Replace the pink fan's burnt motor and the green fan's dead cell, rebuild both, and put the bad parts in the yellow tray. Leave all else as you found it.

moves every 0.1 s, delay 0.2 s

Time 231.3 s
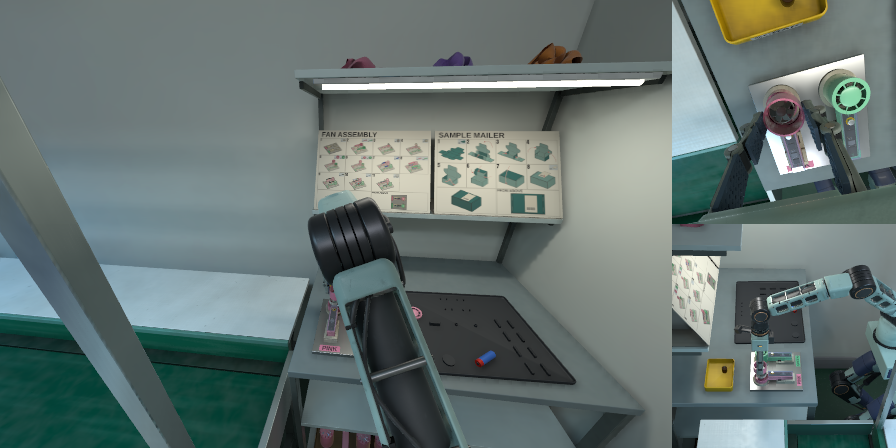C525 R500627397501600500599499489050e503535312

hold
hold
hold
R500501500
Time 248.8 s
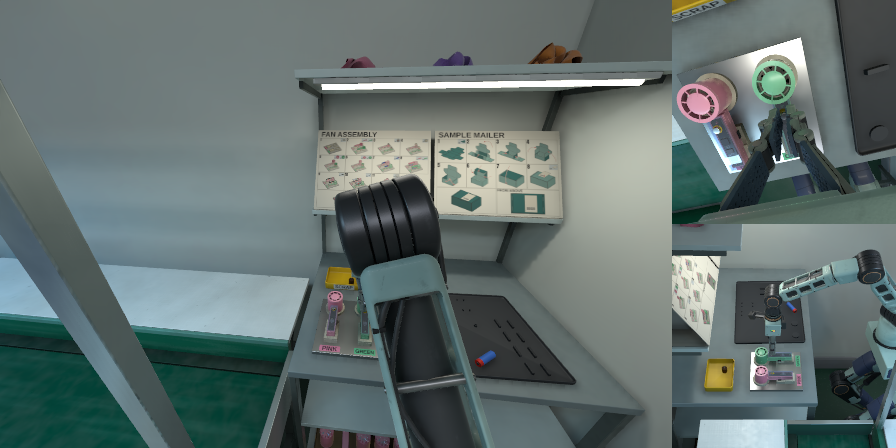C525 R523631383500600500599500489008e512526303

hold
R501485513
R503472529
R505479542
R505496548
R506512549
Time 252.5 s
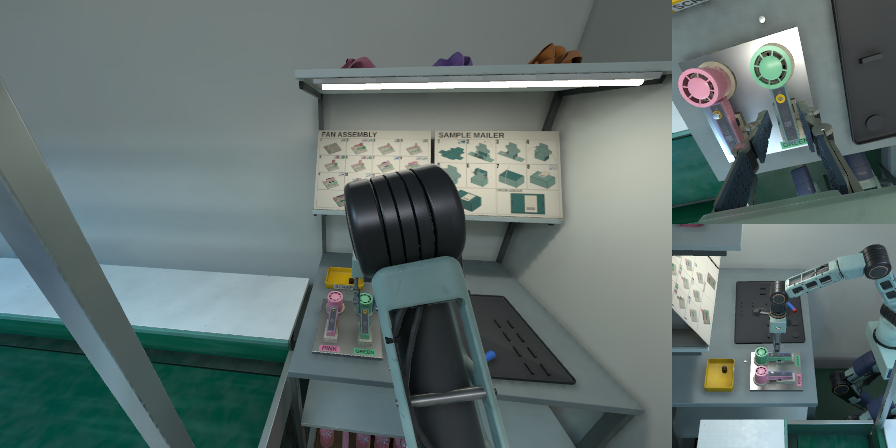C525 R522628377500600501599500489038e513522297

R500503500
hold
hold
hold
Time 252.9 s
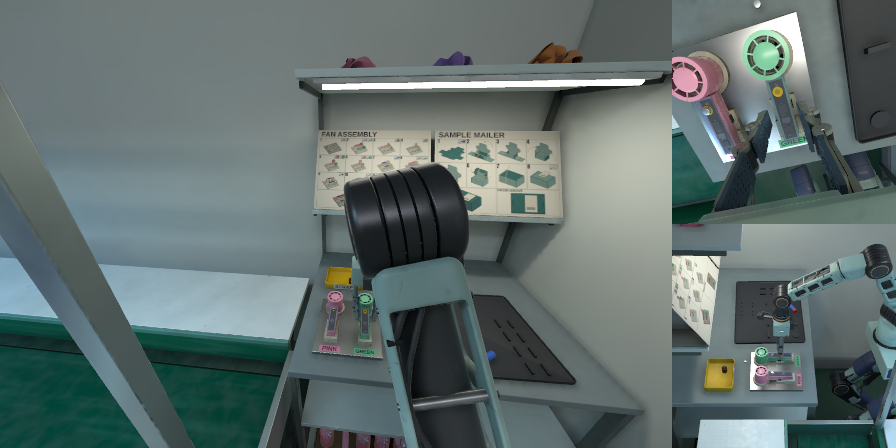C525 R522632375500600500599500489038e513522297

R500507500e495503503
R500514500
R500514500
R501510500
hold
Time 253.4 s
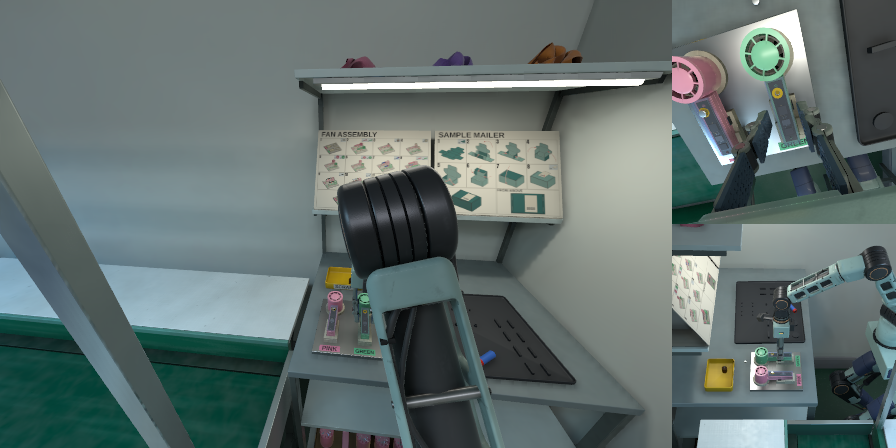C525 R522635375500600500599500489038e512523298

hold
R500500500
R500500500500500500474
hold
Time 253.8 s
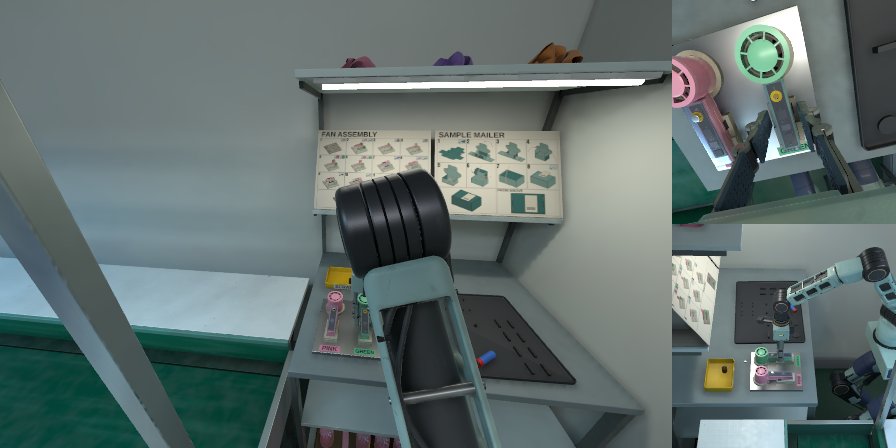C525 R522637375500600500599500489038e511524299

hold
hold
hold
hold
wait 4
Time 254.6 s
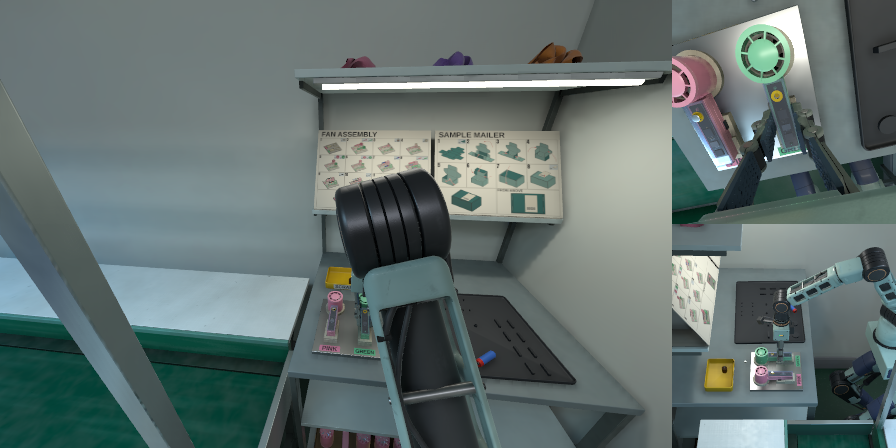C525 R522637375500600500599500489023e512524299

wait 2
R500499500
R500498500
R500497500
R500496500
hold
R500494500
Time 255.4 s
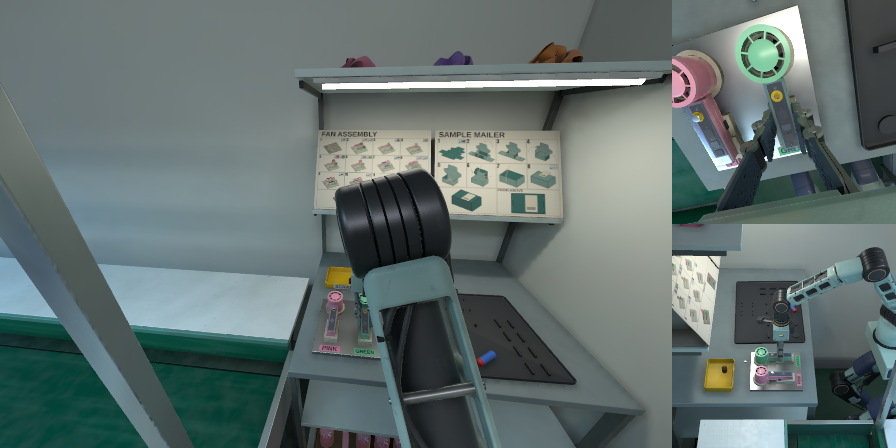C525 R522637375500600500599500489023e512524299

R500494500
R500498500
hold
hold
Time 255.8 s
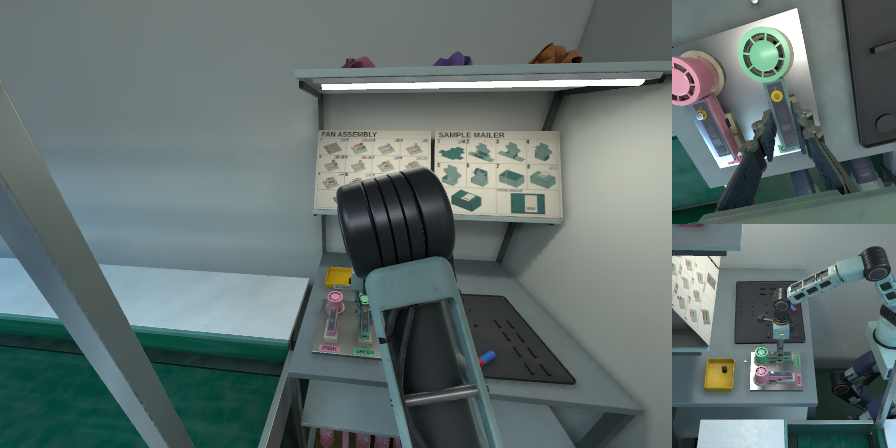C525 R522635375500600500599500489023e512523298

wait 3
R507482494
R516467488
R531471487
R542487491
